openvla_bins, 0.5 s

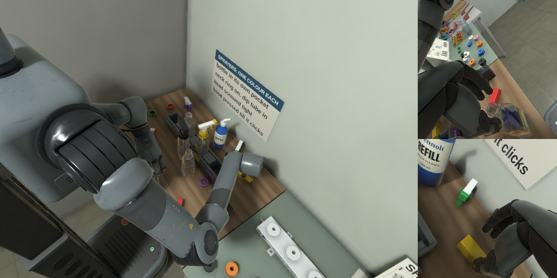R 165 136 1003, -10 63 77, 49 -64 59, 47, tips 17 15 124, 26 78 125, 6 79 125, -15 79 121. L -215 103 826, -9 64 76, -58 -65 48, 42, tips 17 -18 123, 26 -76 125, 6 -76 124, -15 -76 121. Base. Camera 907, 9 -64 -77

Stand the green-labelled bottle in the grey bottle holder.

128 128 128 128 128 128 124 128 128 128 128 128 128 128 128 128 128 128 128 126 140 143 128 128 128 77 128 120 127 128 133 128 128 131 128 128 130 127 128 128 128
